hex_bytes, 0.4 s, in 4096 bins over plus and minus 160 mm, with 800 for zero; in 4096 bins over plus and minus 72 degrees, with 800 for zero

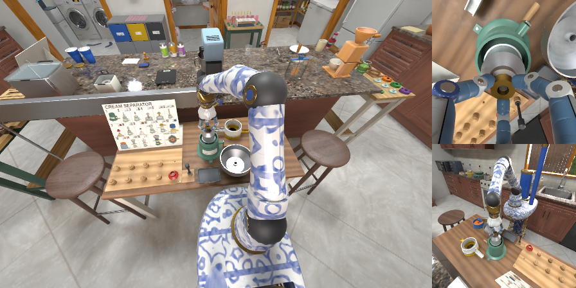R -43 586 539, 0 100 -1, 25 -1 -97, 25, tips 0 -22 146, 17 10 145, -18 10 145. Base. Head -6 54. Camera 801, 0 81 59, 100 0 0

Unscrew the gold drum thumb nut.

8077F77FB80C7F6612ED2800800800800800800800800800800800800800800
